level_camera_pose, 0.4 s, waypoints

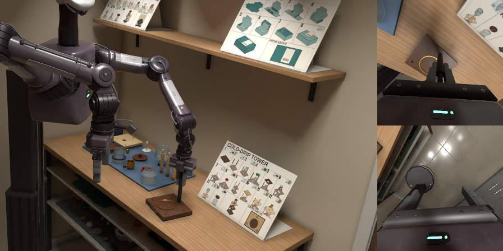R -206 581 1182, 0 100 0, -2 0 -100, 110. L 52 874 1718, 0 100 0, 93 0 -37, 16. Base. Camera 997, 3 33 94, 100 -10 0
R449645546500600500498500400110 L513718679500600500593500463016 B500500500

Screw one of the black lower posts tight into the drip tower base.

L513719679500600500583500445029
